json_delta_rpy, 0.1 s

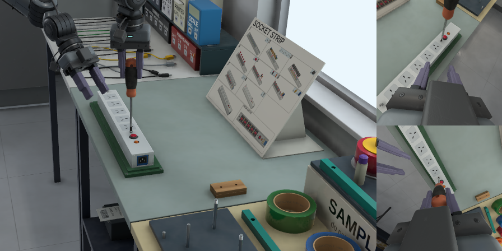R 203 -141 225, 6 3 -100, 77 -64 2, 32. L 179 -8 131, 12 -70 -71, -99 -17 0, 46. Base. Camera -618 -1310 786, 59 67 -44, 77 -64 5

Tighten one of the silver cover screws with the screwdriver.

{"right": {"position": {"x": -0.1, "y": 0.3, "z": 1.7}, "rotation": {"roll": 0.0, "pitch": -0.1, "yaw": 6.0}, "grip": 0.00}}
